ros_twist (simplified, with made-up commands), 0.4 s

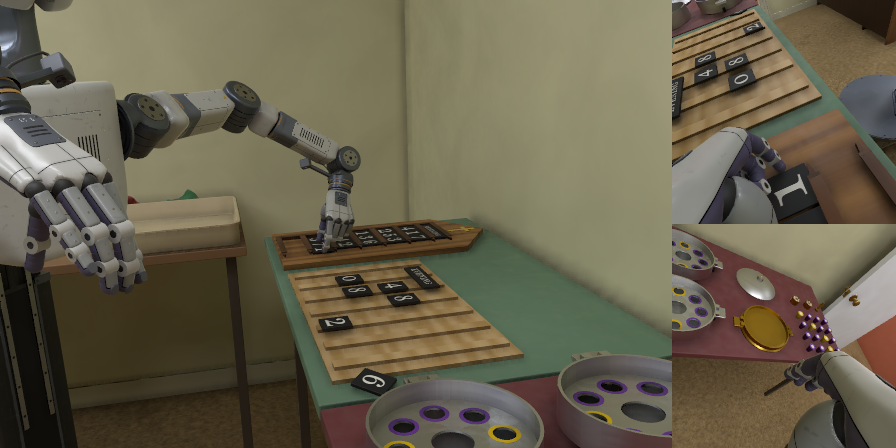R 516 -353 323, 0 0 -100, 100 0 0, 96, tips 15 -12 123, 21 106 124, 4 106 125, -13 107 122, -28 104 102. L 232 663 37, -35 -10 -93, -59 80 13, 38, tips 15 -10 124, 15 -83 125, 7 -44 72, -10 -40 63, -21 -39 56. Base. Camera 959 -744 488, -43 87 -25, 90 43 -5

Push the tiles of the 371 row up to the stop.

right_twist: {linear: {x: 0.000, y: 0.000, z: 0.000}, angular: {x: 0.00, y: 0.00, z: 0.00}}
right_gripper: {position: 0.096}
right_thumb: {thumb_x: 0.000, thumb_y: 0.000, thumb_z: 0.000}
right_index: {index_x: 0.000, index_y: 0.000, index_z: 0.000}
right_middle: {middle_x: 0.000, middle_y: 0.000, middle_z: 0.000}
right_ring: {ring_x: 0.000, ring_y: 0.000, ring_z: 0.000}
right_little: {little_x: 0.000, little_y: 0.000, little_z: 0.000}
left_twist: {linear: {x: -0.023, y: 0.030, z: 0.002}, angular: {x: 0.00, y: 0.00, z: 0.00}}
left_gripper: {position: 0.038}
left_thumb: {thumb_x: 0.000, thumb_y: 0.000, thumb_z: 0.000}
left_index: {index_x: 0.000, index_y: 0.000, index_z: 0.000}
left_middle: {middle_x: 0.000, middle_y: 0.002, middle_z: 0.002}
left_ring: {ring_x: 0.000, ring_y: 0.001, ring_z: 0.003}
left_little: {little_x: 0.001, little_y: 0.002, little_z: 0.005}
cmd_vel: {linear: {x: 0.000, y: 0.000}, angular: {z: 0.000}}
